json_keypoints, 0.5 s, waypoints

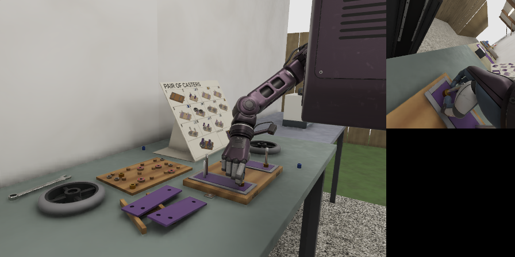R 299 -147 30, 1 2 -100, -26 96 2, 12, tips 14 22 91, 15 56 91, 5 37 62, -8 34 55, -18 33 50. Base. Camera 28 445 307, 57 -80 -21, -81 -58 1
{"arm": {"points": [298.3, -149.4, 150.1, 303.1, -162.0, 29.8, 294.8, -131.3, 30.4], "thumb": [14.0, 22.0, 90.6], "index": [14.5, 56.2, 91.4], "middle": [5.5, 36.6, 61.8], "ring": [-8.3, 33.9, 54.9], "little": [-17.8, 32.7, 49.6]}, "base": [0.0, 0.0, 0.000]}

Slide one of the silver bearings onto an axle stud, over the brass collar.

{"arm": {"points": [298.1, -149.8, 161.9, 303.6, -165.3, 41.6, 293.7, -128.9, 42.4], "thumb": [14.0, 17.8, 90.6], "index": [13.5, 60.7, 91.5], "middle": [5.5, 36.9, 61.7], "ring": [-8.4, 34.1, 55.2], "little": [-17.8, 32.9, 49.4]}}
